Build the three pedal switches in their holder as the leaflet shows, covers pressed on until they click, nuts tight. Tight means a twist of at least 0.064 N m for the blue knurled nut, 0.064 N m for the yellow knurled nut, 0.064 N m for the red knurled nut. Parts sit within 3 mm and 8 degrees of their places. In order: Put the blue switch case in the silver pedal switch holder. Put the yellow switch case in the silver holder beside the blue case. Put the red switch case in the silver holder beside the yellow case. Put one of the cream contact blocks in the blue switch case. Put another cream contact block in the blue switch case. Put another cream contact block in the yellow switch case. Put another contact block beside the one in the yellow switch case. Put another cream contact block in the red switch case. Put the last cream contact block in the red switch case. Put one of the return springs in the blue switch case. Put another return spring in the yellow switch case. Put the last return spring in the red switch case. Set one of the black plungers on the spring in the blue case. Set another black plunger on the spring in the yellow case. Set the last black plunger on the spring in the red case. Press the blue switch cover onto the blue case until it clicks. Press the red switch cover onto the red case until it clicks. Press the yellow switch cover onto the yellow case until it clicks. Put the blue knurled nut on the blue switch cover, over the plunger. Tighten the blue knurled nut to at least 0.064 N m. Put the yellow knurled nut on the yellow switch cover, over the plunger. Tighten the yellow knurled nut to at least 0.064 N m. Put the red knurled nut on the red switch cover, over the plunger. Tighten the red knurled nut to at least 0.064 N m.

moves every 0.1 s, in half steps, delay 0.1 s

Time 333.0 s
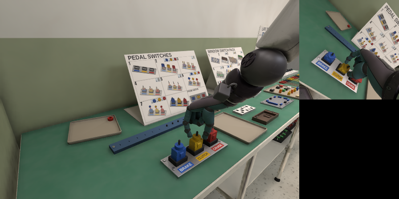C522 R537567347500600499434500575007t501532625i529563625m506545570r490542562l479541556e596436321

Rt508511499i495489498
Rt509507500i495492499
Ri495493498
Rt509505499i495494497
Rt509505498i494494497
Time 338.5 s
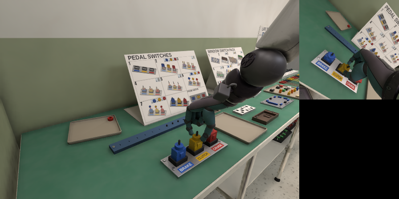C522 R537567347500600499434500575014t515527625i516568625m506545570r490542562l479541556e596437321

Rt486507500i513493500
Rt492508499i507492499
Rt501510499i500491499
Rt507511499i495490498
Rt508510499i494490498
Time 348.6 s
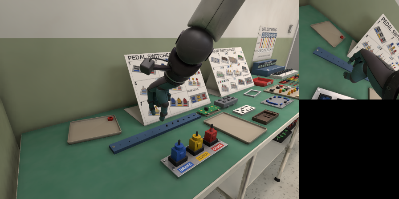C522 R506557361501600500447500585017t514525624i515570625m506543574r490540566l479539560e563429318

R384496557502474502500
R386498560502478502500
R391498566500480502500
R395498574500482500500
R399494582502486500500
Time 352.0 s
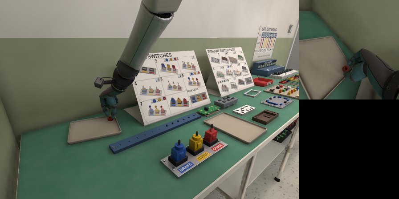C522 R460576397500600500423500564015t515526625i515568625m506544574r490540566l478539560e519467325

R502512498
R502512498
hold
hold
hold
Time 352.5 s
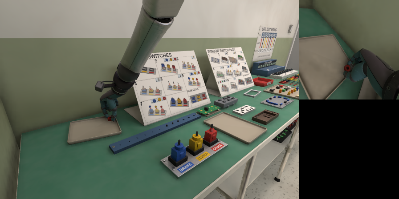C522 R460579397500600500423500564015t515526625i515568625m506544574r490540566l478539560e519469326

Rt500502500
Rt500506500i500496500
Rt500506500
Rt500505500i500496500
Rt500501500i500499500
Rt501505498i501495498m500500499r500500499l501500499
Rt501510497i502491497m500500497r500500497l501500497
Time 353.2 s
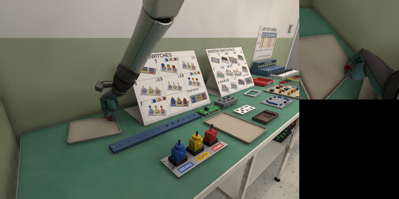C522 R460579397500600500423500564009t515531625i515566626m506544574r490540566l478539560e519469326

Rt501512496i502489497
Rm500500497r500500497
R502484500m500500497r500500497l501500497
R502464498t501510497m500500497
R504432494m500500497r500500497e495454476
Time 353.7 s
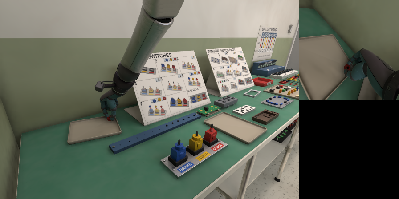C522 R460579397500600500423500564007t516532624i516565625m506544571r490540562l479539556e519468326

R509406486t500509498i501489497m500500497r500500497l500500498e499430464
R521398469
R534410451m500500497r500501497l500501498
R553438432
R571464417t501511497m500500497l500501499
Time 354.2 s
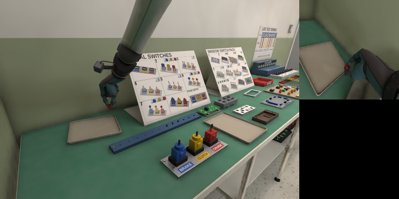C522 R463561393500600500423500564008t515532624i516564625m507544566r490540558l479539553e521453319

R591486412500502500500
R605496416m500501498r500501499l500501499
R615500427498504500500
R624500441498504498500
R628498451498506500500r499502499l500501500
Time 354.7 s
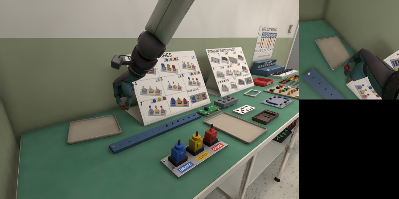C522 R482557376499600501424499565008t515532624i515564625m507545563r490541557l478541551e545437321

R630498459500506500500
R631498463500508500500
R631500465500508500500
R633500465498508500500e637502481
R633500465498508500500
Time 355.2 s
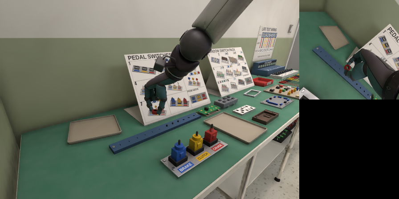C522 R510557367500600501428499569008t515532624i515564625m507545563r490543556l478542551e578435324

R633500467500508500500
R633500467500508500500
R627500467
R615502469498506500500
R589508474
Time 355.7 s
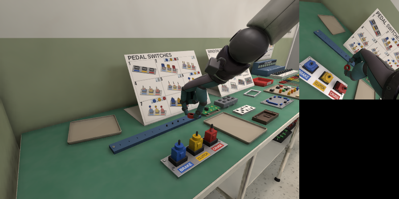C522 R538557360500600501432499573008t515532624i515564625m507545563r490543556l478542551e605435315

R561518484500504500500
R532518491
R514512495
hold
hold
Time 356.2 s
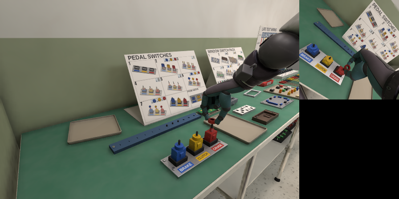C522 R551560357499600501434499575008t515532624i515564625m507545563r490543556l478542551e617439309

hold
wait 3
Rt502511497
hold
hold
hold
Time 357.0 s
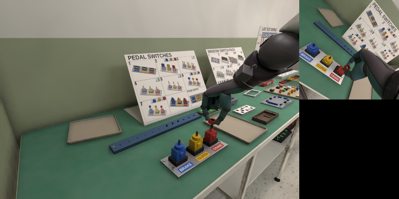C522 R551560357500600501434499575008t516532624i515564625m507545563r490543556l478542551e617439309

hold
hold
R498500498
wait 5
R502502498498500500500
R502506498
R502510498
R500512498
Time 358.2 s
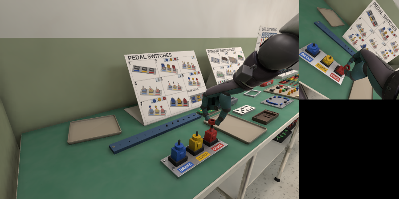C522 R551561357500600500434500575008t516532624i515564625m507545563r490543556l478542551e617439310

R500512498
R500512498
R500512500
R500514500
R500514498
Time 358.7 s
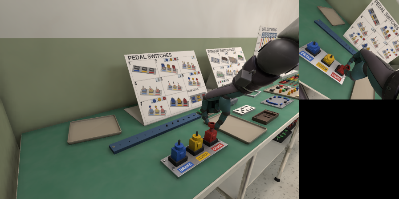C522 R551563357500600500434500575008t516532624i515564625m507545563r490543556l478542551e618442312

R500514498
R500512498
hold
hold
hold
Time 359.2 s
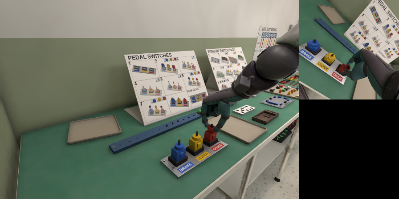C522 R551566357499600500434500575008t516532624i515564625m507545563r490543556l478542551e620445313

Rt501506498i501494498m500500501r500500501l500500501
Rt500497500i500503500m500500502r500499502
Rt499495500i501505500m500500503l500499502
Rt494497500i505504500r500499502l501499502
Rt489500500i510500500m500500502r500500502l501499502
Rt486505500i513495500m500500502r500500502
Rt489507500i510493500l500500501
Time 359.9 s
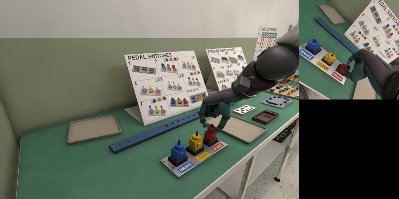C522 R551566357500600500434500575014t511528624i520568625m507545566r490542559l478541554e620445313

Rt496508500i504492500m500500502r500500501l500500501
Rt504510499i498491498r500500501
Rt508511499i494489498
Rt509507500i495493498r500500501l501500501
Rm500500501
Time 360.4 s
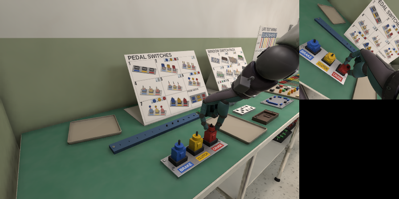C522 R551566357500600500434500575000t503537624i528559625m507545568r490542561l478541555e620445313

Rt509506499i495494498
Rt510506498i495494497
Rt511507497i494494497
Rt511508497i494493497
Rt510509497i494493497
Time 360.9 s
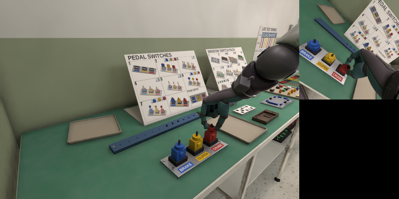C522 R551566357500600500434500575005t508533625i523562625m507545569r490542561l479541556e620445313

Rt509510497i495491497
hold
Rt503500499i498501500r500500501
Rt501497499i499504500
Rt500496499i499505500
